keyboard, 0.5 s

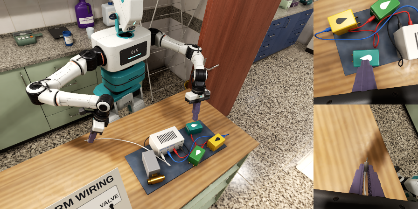R -265 847 626, -35 93 -5, -15 0 99, 11. L 279 818 781, 7 97 -22, -90 -3 -43, 0. Base. Camera 919, 5 68 73, 100 -8 0

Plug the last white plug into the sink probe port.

R> d85 r55 w17 q35 l12 x11 L> d15 r12 s5 i1 q37 j14
